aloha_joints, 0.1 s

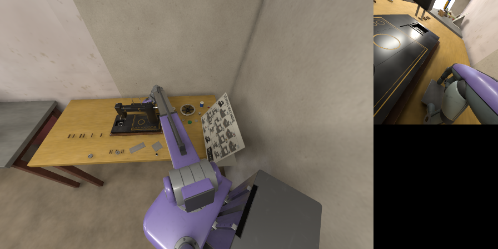R joints 36 76 292 39 -70 -80, 729 -357 806, -4 7 -100, 84 55 0, 27, tips 15 15 110, 16 80 111, 7 33 79, -8 29 72, -17 30 62. Torso joints 697. Base. Head -55 53. Camera -1 109 1669, 34 -49 -80, -82 -57 0
[0.636, 1.319, 0.292, 0.677, -1.220, -1.395, 0.29, 0.015, 0.015, 0.110, 0.016, 0.080, 0.111, 0.007, 0.033, 0.079, -0.008, 0.029, 0.072, -0.017, 0.030, 0.062, 0.697, 0.000, 0.000, 0.000, -0.963, 0.926]

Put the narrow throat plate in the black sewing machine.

[0.635, 1.332, 0.290, 0.673, -1.230, -1.386, 0.12, 0.016, 0.026, 0.108, 0.018, 0.068, 0.108, 0.007, 0.032, 0.075, -0.008, 0.028, 0.068, -0.016, 0.030, 0.059, 0.697, 0.000, 0.000, 0.000, -0.963, 0.926]
